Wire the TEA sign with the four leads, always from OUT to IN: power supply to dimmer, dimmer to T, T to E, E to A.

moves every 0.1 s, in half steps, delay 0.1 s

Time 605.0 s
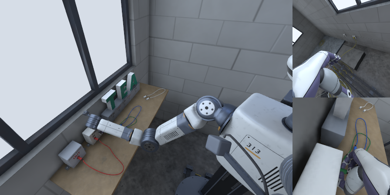C539 R426690387472596495558521579000t516536605i519557607m507545562r489543556l478542551e504654350 L522587248500600500579500561096t515512623i521394624m504394625r487393622l472396602e592553197

R485498511502496501500
R484500512499496502500
R480500514
R477500514t506525482i506476481
R479500511
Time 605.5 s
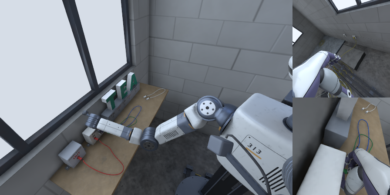C539 R425690388472596494556521580000t515536605i519557607m507545562r489543556l478542551e503653351 L522587248500600500579500561096t515512623i521394624m504394625r487393622l472396602e592553197

R478500513502498501500
R475500513
R496506502500500500500
hold
hold
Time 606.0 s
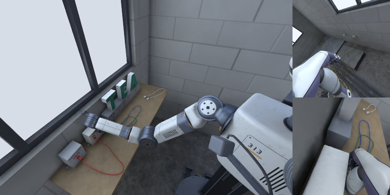C539 R424690388472596495556521580000t511538604i519557607m507545562r489543556l478542551e502652351 L523587247500600500579500561096t515512623i521394624m504394625r487393622l472396602e592553197

hold
hold
hold
R499504502
R500504500t507519489i504481487
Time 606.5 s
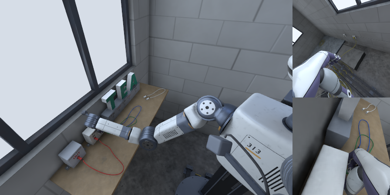C539 R424690388472596494556521580000t512538604i519557607m507545562r489543556l478542551e502652351 L522587248500600500579500561096t515512623i521394624m504394625r487393622l472396602e592553197

Rt502507497i501492497
R500504500t500499500i500501500
Rt500497500i500503500
R501506498t500495500i500504499
Rt503492501i499506500m500499505r500499504l501498503
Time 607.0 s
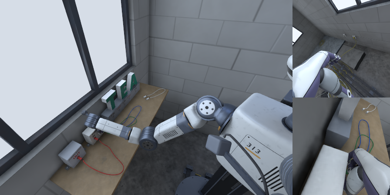C539 R424690388472596494556521580002t511535604i519559607m507545562r489543556l478542551e503653351 L522587248500600500579500561096t515512623i521394624m504394625r487393622l472396602e592553198

Rt506493502i499506500m500498507r500499503l501497505
Rt505497502i499503501m500499508r500498507l501497505
R500496500t503500501m499500506r500499504l501499505
R504484501t502501500m499500505
R511470502500496500500r500500502l500500503
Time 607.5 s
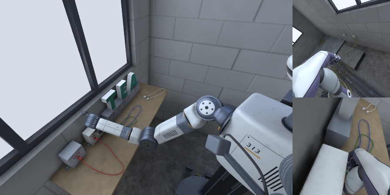C539 R424690388472596494556521580011t516529606i517565608m506544572r490541562l479539557e503653351 L522587248500600500579500561096t515512623i521394624m504394625r487393622l472396602e592553198

R524466500507478504500t502500500m500500502r500500502l500500502
R535474496515456508500t501500500r500500502
R544492501518444510500r500500502
R546506514516442512500
R546516524514442515500
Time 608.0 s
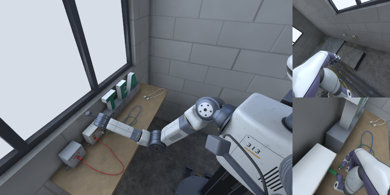C539 R432684389469595494527515595011t518529606i517565608m506544574r490541565l478539559e515663353 L522587248500600500579500561096t515512623i521394624m504394625r487393622l472396602e592553198

R542520528514440517500e613548559
R536522532511440518500
R529522531508444518500
R509522529507454517500
R489520525504464514500
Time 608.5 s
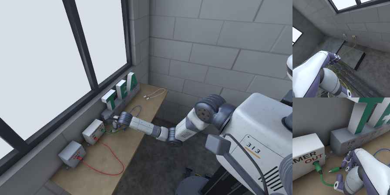C539 R441690396460590485474505597011t518529606i517565608m506544574r490541566l478539560e542674367 L522587248500600500579500561096t515512623i521394624m504394625r487393622l472396602e592553197

R486512517502480507500
R495506506500494503500
hold
R501500498
R498502499501502498500t499497500i500503499
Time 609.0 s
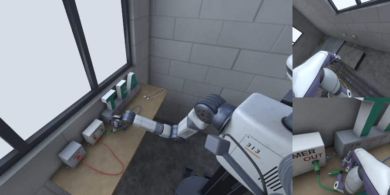C539 R439692398458589481462502593011t518529606i517565608m506544574r490541566l478539560e548674373 L522587248500600500579500561096t515512623i521394624m504394625r487393622l472396602e592553197

R494512495504508490500
R489520491506514481500
R486524488507518480500i500501500
R487524491507516480500
R490520494
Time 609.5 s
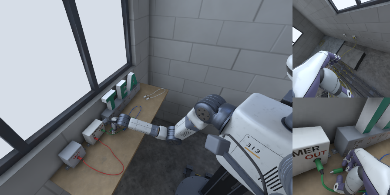C539 R437696397467594489472502596015t517526606i517568607m506544574r490541566l478539560e541673370 L522587248500600500579500561096t515512623i521394624m504394625r487393622l472396602e592553198

R491516498501504496500t500505500i500496500
R496512499t501505500
R497506497i500495500
Ri500495500e502500507
hold
